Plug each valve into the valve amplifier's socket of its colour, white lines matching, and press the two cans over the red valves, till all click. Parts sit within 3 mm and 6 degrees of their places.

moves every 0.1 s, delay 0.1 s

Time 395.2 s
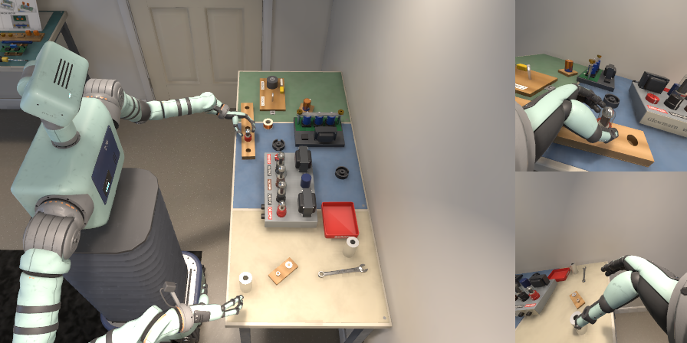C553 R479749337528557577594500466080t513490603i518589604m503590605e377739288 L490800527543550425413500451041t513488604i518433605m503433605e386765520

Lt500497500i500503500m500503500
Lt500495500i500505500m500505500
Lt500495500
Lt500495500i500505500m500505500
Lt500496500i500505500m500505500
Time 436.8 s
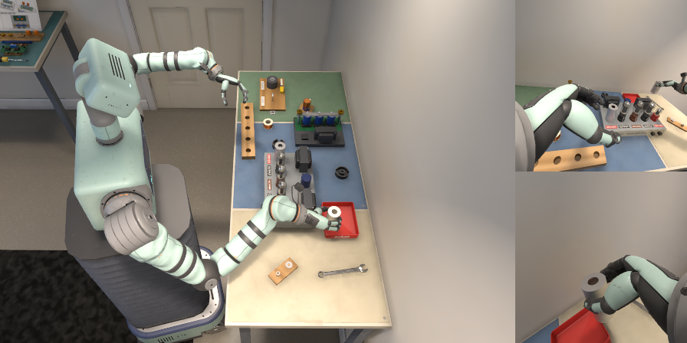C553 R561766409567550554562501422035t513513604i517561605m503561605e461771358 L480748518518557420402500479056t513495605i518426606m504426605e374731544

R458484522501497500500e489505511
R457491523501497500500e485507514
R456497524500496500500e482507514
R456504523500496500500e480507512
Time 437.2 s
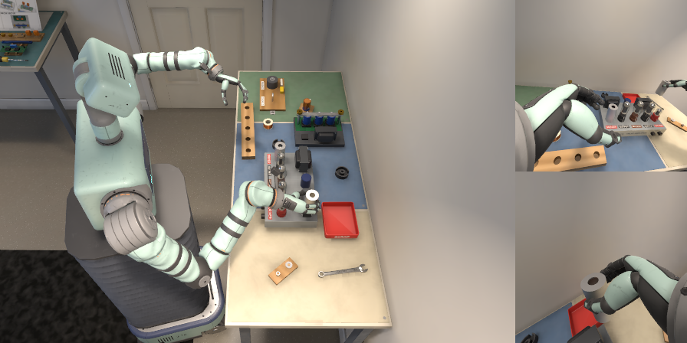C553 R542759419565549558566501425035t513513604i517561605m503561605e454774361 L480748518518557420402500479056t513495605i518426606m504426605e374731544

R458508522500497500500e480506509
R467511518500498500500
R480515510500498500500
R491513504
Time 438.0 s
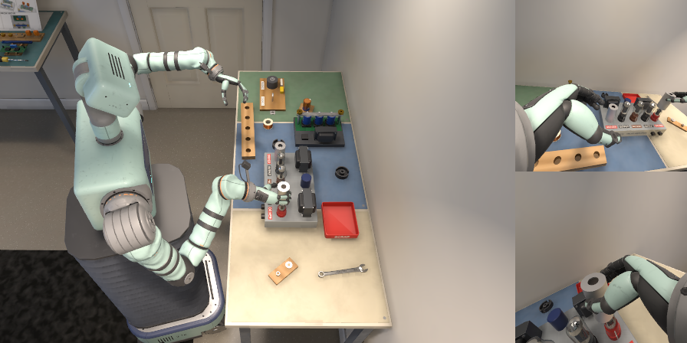C553 R523765429562550561570500429035t513513604i517561605m503561605e441778364 L480748518518557420402500479056t513495605i518426606m504426605e374731544

hold
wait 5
R500504497499500501500
R501509496497500502500
R500517497
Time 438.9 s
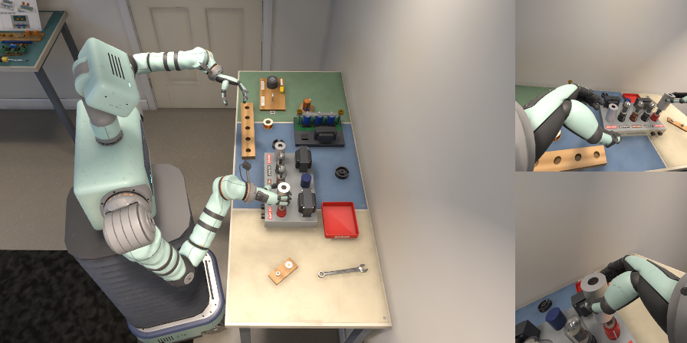C553 R523767429561551560570500429035t513513604i517561605m503561605e441778364 L480748518518557420402500479056t513495605i518426606m504426605e374731544

R499523498t500516497i500491498m501493498e505499492
R499524498e506499491
R499523499e504499494
R499519499e504499497
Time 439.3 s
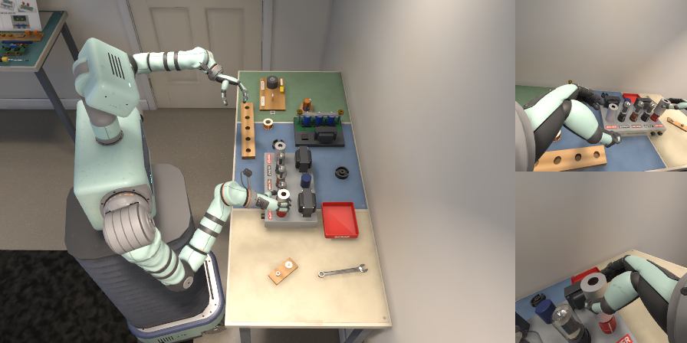C553 R524777429561553560570500429035t512514604i518561605m504561605e441778360 L480748518518557420402500479056t513495605i518426606m504426605e374731544

R499514499
R498512499
R498512499
R499511498
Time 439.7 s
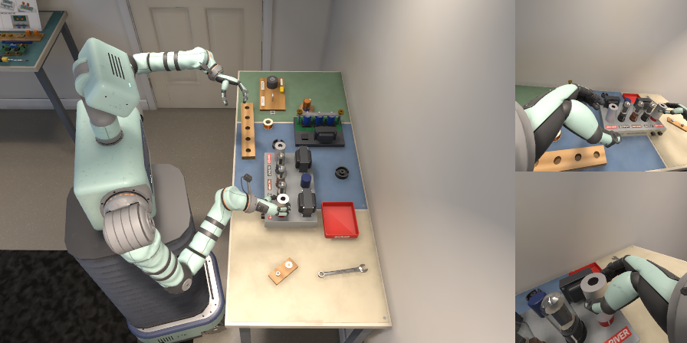C553 R524783429561553560570500429035t512514604i518561605m504561605e440778358 L480748518518557420402500479056t513495605i518426606m504426605e374731544

R499510498
hold
R500501499
hold
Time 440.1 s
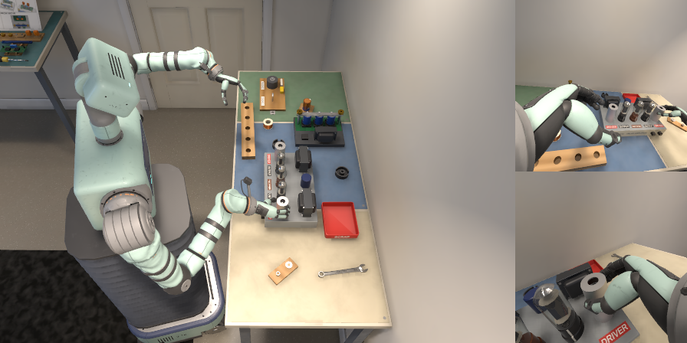C553 R523787429561553560570500429035t513513604i518561605m504561605e439778358 L480748518518557420402500479056t513495605i518426606m504426605e374731544

hold
Rt500512499i500493499m500494499
Rt500504500i500498500m500498500
Rt500499500i500501500m500501500
Ri500502500m500502500
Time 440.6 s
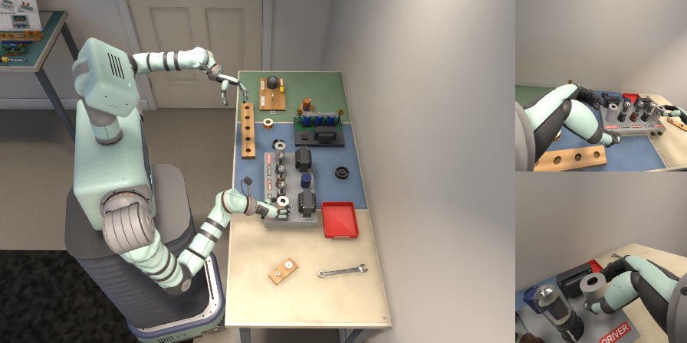C553 R524787429561553560570500429036t513512605i518561605m504561605e439778358 L480748518518557420402500479056t513495605i518426606m504426605e374731544

Rt500499500i500502500m500502500
Rt500498500i500502500m500503500
Rt500496500i500504500m500504500
hold
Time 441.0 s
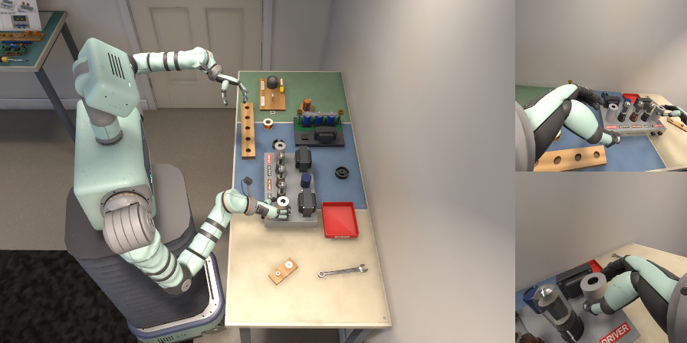C553 R524787429561553560570500429041t513510605i518563605m504564605e439778358 L480748518518557420402500479056t513495605i518426606m504426605e374731544

Rt500498500i500503500m500503500
Rt500501500i500503500m500502500
R499499499t500502500
R499493499
R498485499e508498504
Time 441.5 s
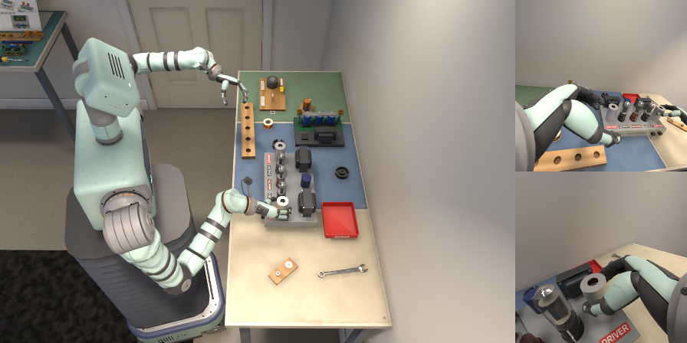C553 R524786429561553560570500429046t513509605i518568605m504568605e439778358 L480748518518557420402500479056t513495605i518426606m504426605e374731544

R497478499e509498506
R497475500e507499509
R498484500e506499509
Re506498505
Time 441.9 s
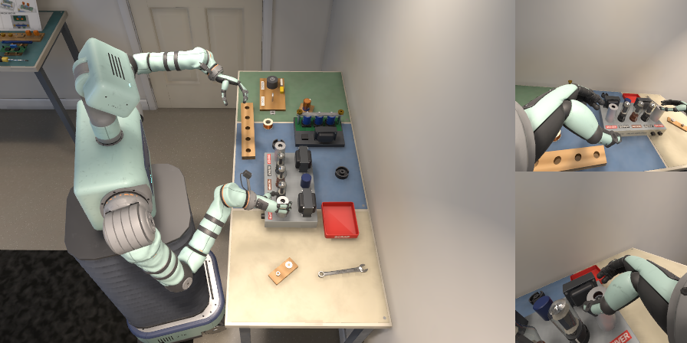C553 R523778429561553560570500429046t513509605i518568605m504568605e440778360 L480748518518557420402500479056t513495605i518426606m504426605e374731544

R499499499
hold
R499500499499500501500t500503500i500497500m500497500
R499500500494500504500t500509500i500492500m500491500
R500499501488500507500t500512500i500488500m500488500
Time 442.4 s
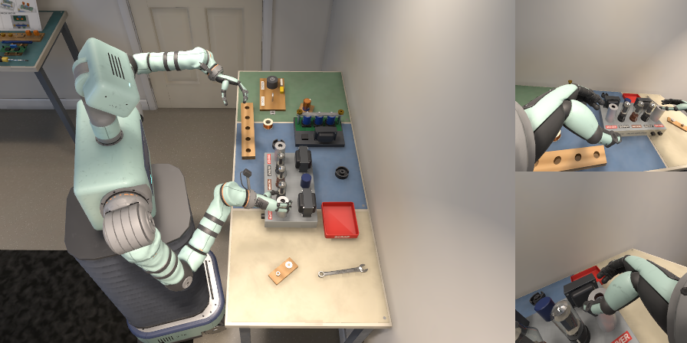C553 R523777429560553560570500429046t513510605i518568605m504568605e440778361 L480748518518557420402500479056t513495605i518426606m504426605e374731544

R500499502485501508500t500512500i500489500m500489500
R499499502484501508500t500504500i500494500m500494500e513494524
R500499501484502508500t500504500i500496500m500497500e518493521
R500500501484502508500t500504499i500496499m500498499e521491520
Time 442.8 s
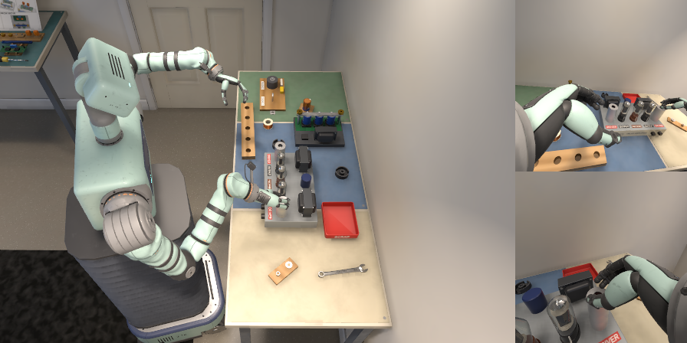C553 R523777430554571546570493429021t513522605i518556606m504555606e442777369 L480748518518557420402500479056t513495605i518426606m504426605e374731544

R500501501484502508500t501517495i499488497m500494498e521490519
R500501501485502507500t500502500i500499500m500499500e519489518
R499503500491502505500i500503501m500501501e515492510
R499506499t499493502m500503501
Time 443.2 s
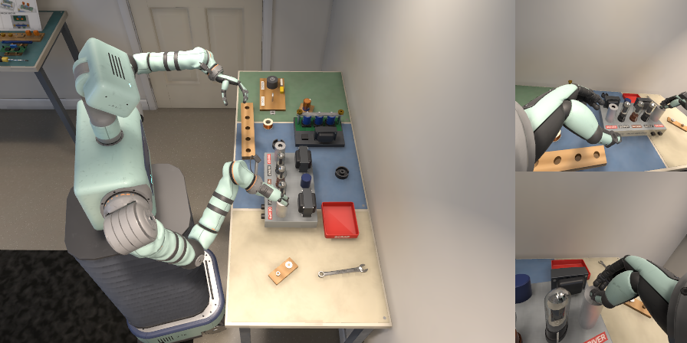C553 R523778430546585525569483430005t513532602i517548604m504551604e448774377 L480748518518557420402500479056t513495605i518426606m504426605e374731544

R499508499500500500500e511497496
R499511499t499495501m499502501e511498493
R501514498m499502501
R501516499t498492502
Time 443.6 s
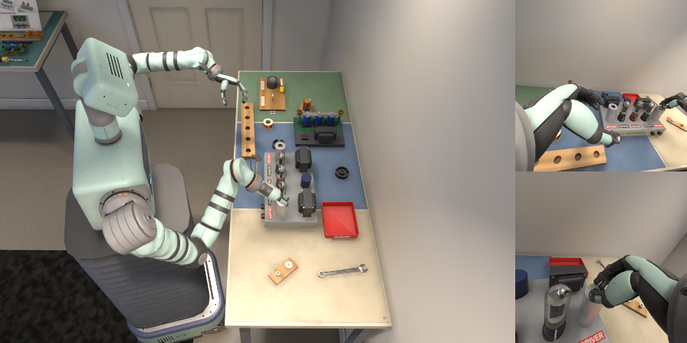C553 R523779430545586522569482430011t514529603i518553605m504553604e451773376 L480748518518557420402500479056t513495605i518426606m504426605e374731544

R501516498t497491502
Rt497490502m498501502
Rt496488503m498501503
Rt496487503
R502514498t495482502i500504500m498505503
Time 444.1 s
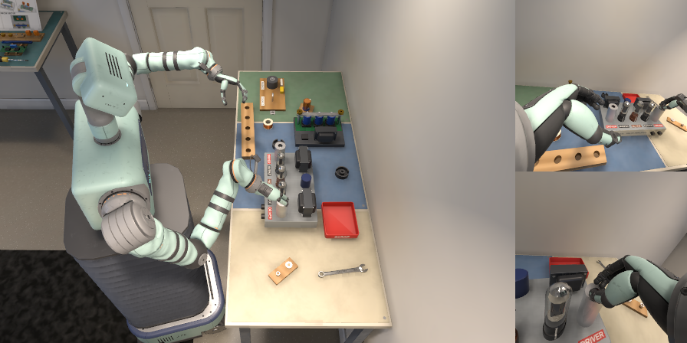C553 R523779430546586522569482430011t515530603i518554605m505554604e451773376 L480748518518557420402500479056t513495605i518426606m504426605e375731544

R502506498t495474501i500510500m497512503
R501497498501500501500t495466500i500514500m496521503e509496500
R500495498507499497500t494465499m496523502e509498489
R498497498514498493500t495471497m500510499e505501480
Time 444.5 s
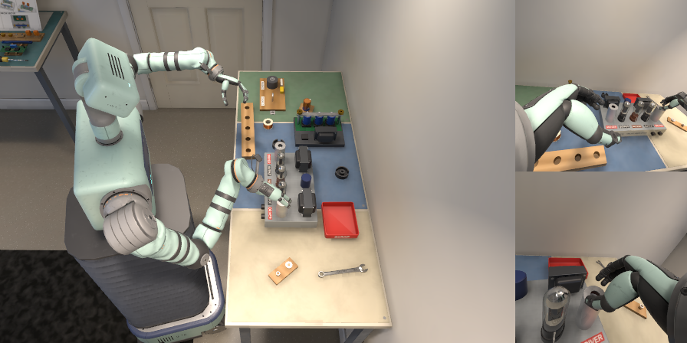C553 R524778430545587522569482430032t514518604i518562606m502563607e452773376 L480748518518557420402500479056t513495605i518426606m504426605e375731544

R496498496516498492500t501501500m502499499
R496499496516498492500t503513501m503495499
R497499496516498492500t503516502
R498500497516498492500m501497500
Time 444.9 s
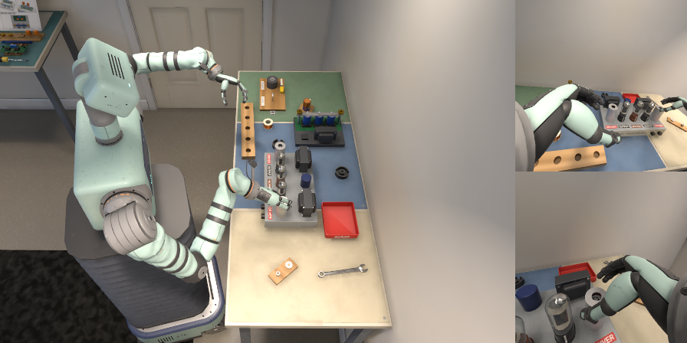C553 R523777430553574541569491429057t511500604i518568606m503571606e451775366 L480748518518557420402500479056t513495605i518426606m504426605e374731544

R499502497516499492500
R498505497515499492500m500499500
R497513496510500495500e494502489
R498520496e491503499
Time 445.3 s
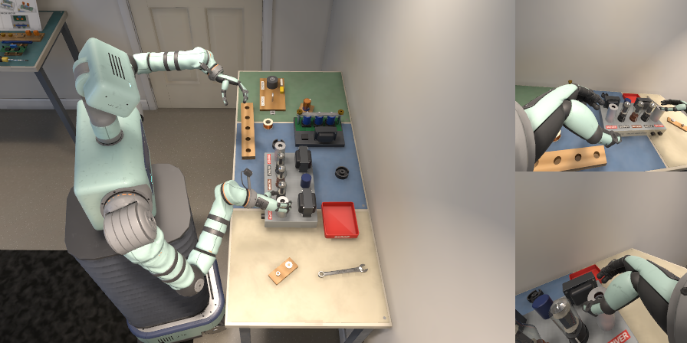C553 R523778429560555558570499429046t513509605i518568606m504569606e449776356 L480748518518557420402500479056t513495605i518426606m504426605e374731544

R499521498e495501501
R499516499e501499501
R499509499e504499501
hold
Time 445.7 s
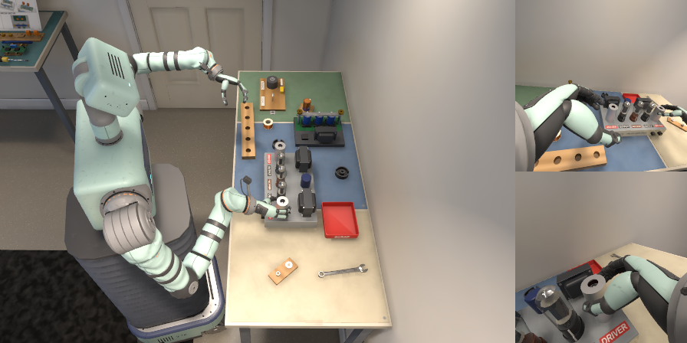C553 R523786429561553560570501428046t513510605i518568606m504568606e445777354 L480748518518557420402500479056t513495605i518426606m504426605e374731544

hold
hold
Rt500505500i500495500m500495500
hold
Ri500495500m500495500
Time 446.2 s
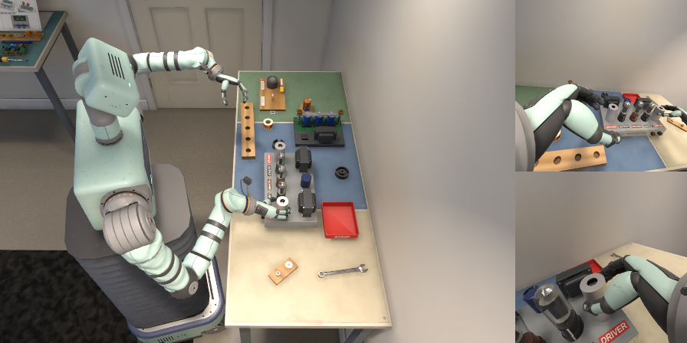C553 R523786429561553560570501428044t513510605i518567606m504568606e445777354 L480748518518557420402500479056t513495605i518426606m504426605e374731544

Rt500499500i500494500m500495500
Ri500494500m500495500
Rt500504499i500497499m500499499
Rt501515497i500493498m500497498
Rt502524495i499488497m500494498
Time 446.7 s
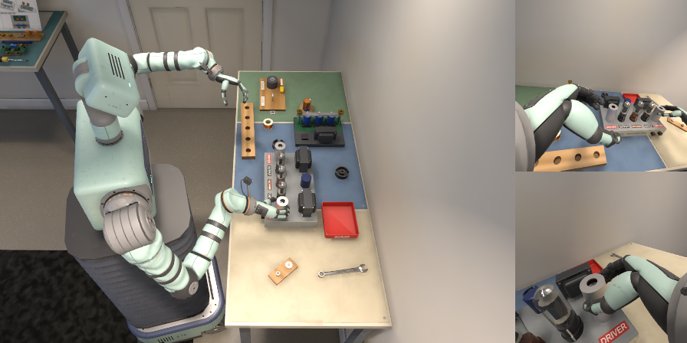C553 R523786428561553560570501428038t513511605i518561606m504562606e445777354 L480748518518557420402500479056t513495605i518426606m504426605e374731544

R499498499t502526494i499485496m500492498
R499496498i499484496m500491498
R499496498t502525494i500483496
R499496498500500499500
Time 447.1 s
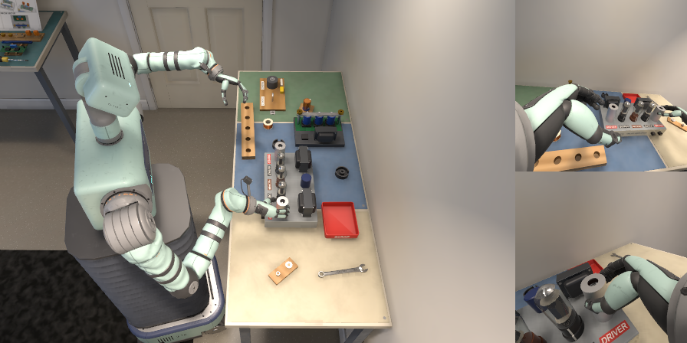C553 R523786429560553560570501429035t512514604i517561605m504562605e445777354 L480748518518557420402500479056t513495605i518426606m504426605e374731544

Rt504526494i500484496
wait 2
Rt503514498i500492498m500496499
Rt500499500i501500500m500499500
Ri500501500m500501500
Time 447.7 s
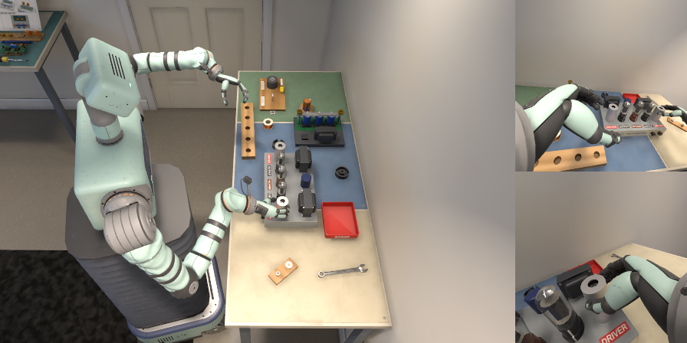C553 R523786429561553560570500429034t510514605i518560605m503561605e445777354 L480748518518557420402500479056t513495605i518426606m504426605e374731544

R498499499t501499500i500502500m500502500
Rt501499500i500502500m500503500
Rt501498500i500503500m500503500
Rt501493500i500509500m500508500
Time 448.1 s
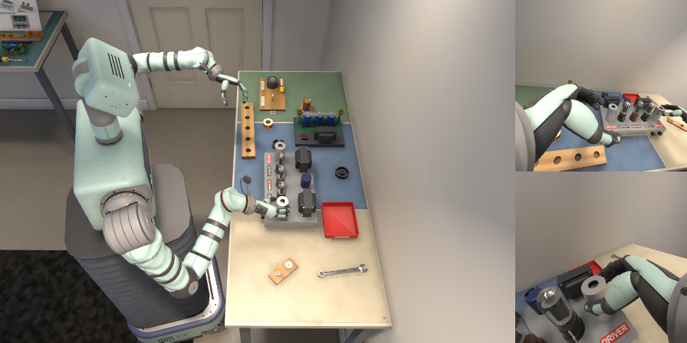C553 R523785429561552560570500428040t510511605i518563606m503564605e445777354 L480748518518557420402500479056t513495605i518426606m504426605e374731544

Rt501493500i500510500m500509500
Rt502495500
hold
R498496498t501500500
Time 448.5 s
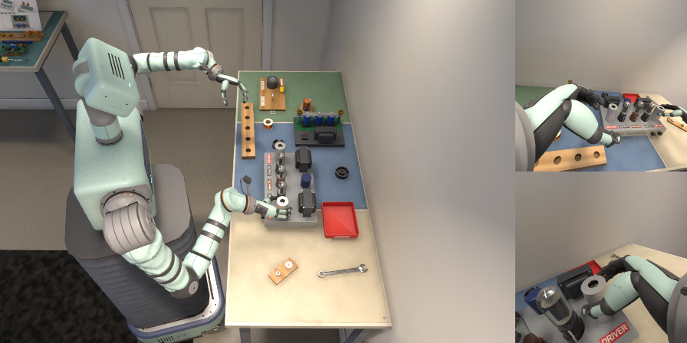C553 R523785429561553560570500429055t512505605i518573606m503573605e445777354 L480748518518557420402500479056t513495605i518426606m504426605e374731544

R496489496
R495482493500499500500
R495477491500498500500
R501472488500495500500e514495491
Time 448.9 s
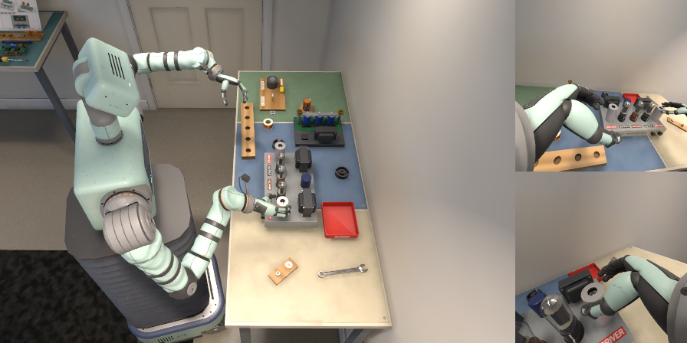C553 R522779427560553560571500429056t512505605i518573606m503573605e444777354 L480748518518557420402500479056t513495605i518426606m504426605e374731544

R512466485499490500500e527489481
R519461482499486500500e535483475
R522459481500485500500e538478471
R523460479500484500500e539472468
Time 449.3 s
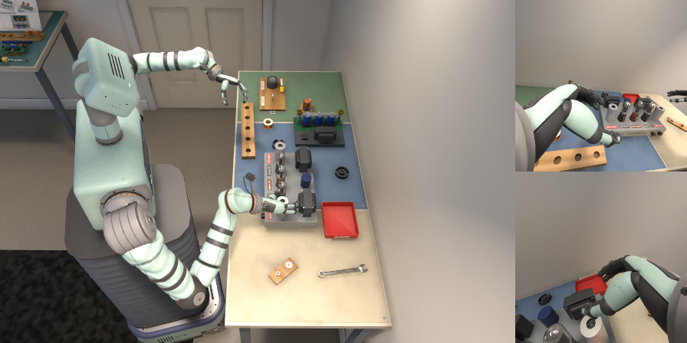C553 R527764421549554569581500442056t512505605i518573606m503573605e452773346 L480748518518557420402500479056t513495605i518426606m504426605e374731544

R522461477499483500500e537465463
R520464474499482500500
R517468470500482501500
R512476464500483501500
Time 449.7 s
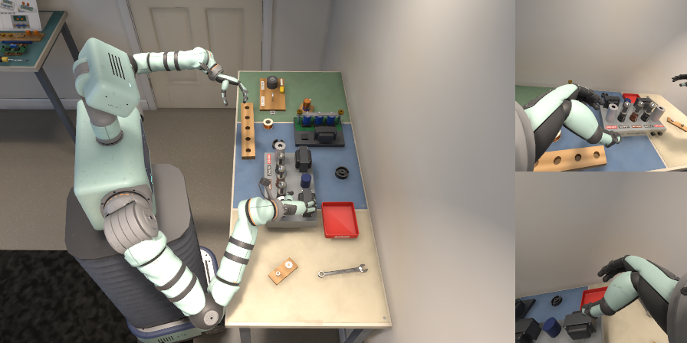C553 R536749413532555577593499462056t512505605i518574606m503573605e466759329 L480748518518557420402500479056t513495605i518426606m504426605e374731544

R506486457499483500500
R497495454499483500500
R488501453500483501500
R481505454500483500500e476458464
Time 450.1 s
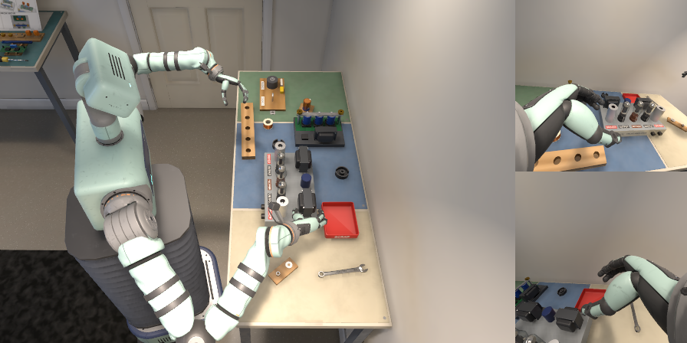C553 R538743393507556582600500491056t512505605i518574606m503573605e464739306 L480748517518557420402500479056t513495605i518426606m504426605e374731544

R476508457499483500500e474470474
R472510461499484500500e475489485
R470510465500484500500e476507493
R473509471500486500500
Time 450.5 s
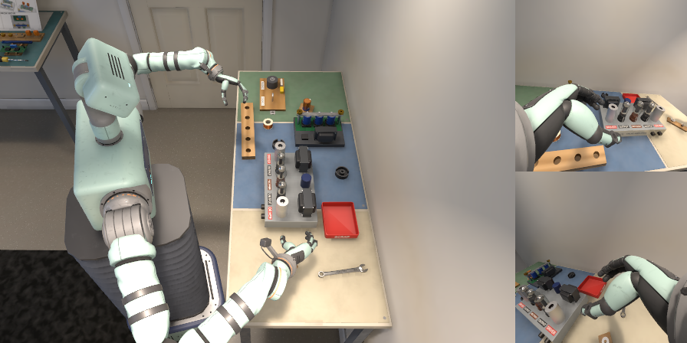C553 R527746375488557581599499516056t512505605i518574606m503573605e450725292 L480748517518557420402500479056t513495605i518426606m504426605e374731544

R479507479500490500500
R486505488500493501500
R493503495
hold
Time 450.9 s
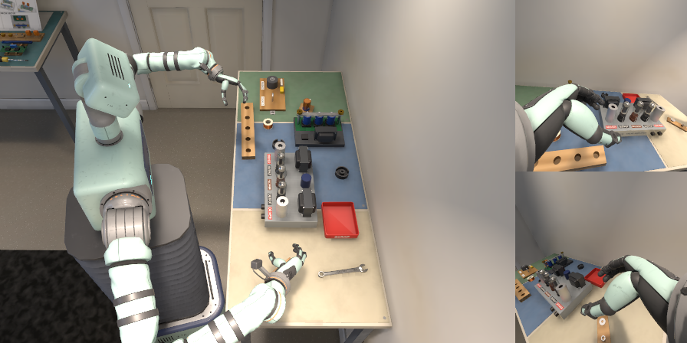C553 R520748367477557579596499529056t512505605i518574606m503573605e441729290 L480748517518557420402500479056t513495605i518426606m504426605e374731544

hold
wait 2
R497500500
R497501500
R497501500
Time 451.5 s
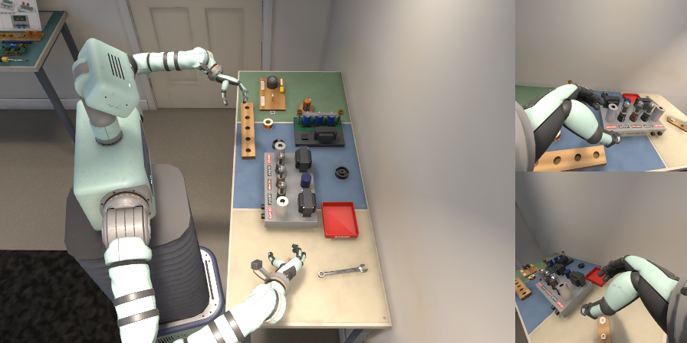C553 R520748367476557579596500529056t512505605i518574606m503573605e441729290 L480748517518557420402500479056t513495605i518426606m504426605e374731544

hold
hold
hold
hold
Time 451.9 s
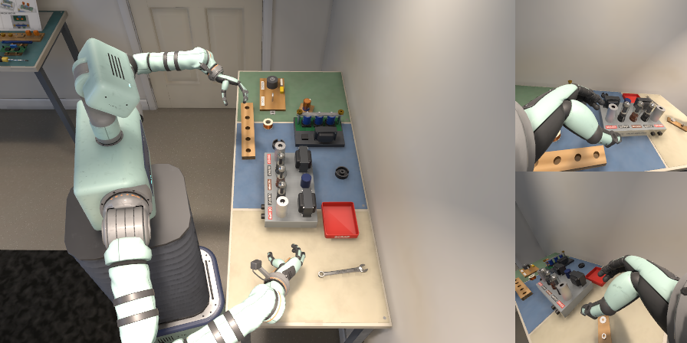C553 R519748367476557579596500529056t512505605i518574606m503573605e441729290 L480748517518557420402500479056t513495605i518426606m504426605e374731544

hold
hold
hold
hold
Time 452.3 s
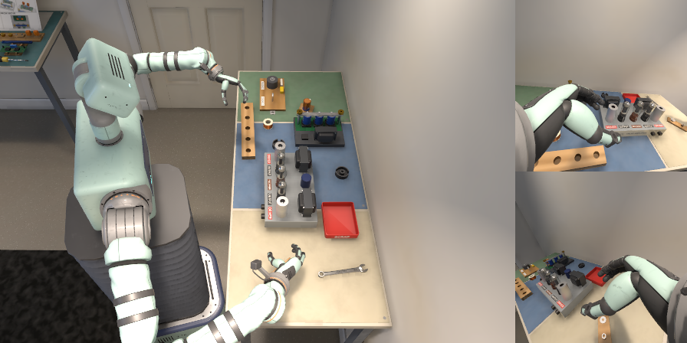C553 R519748367476557579596500529056t512505605i518574606m503573605e441729290 L480748517518557420402500479056t513495605i518426606m504426605e374731544

done
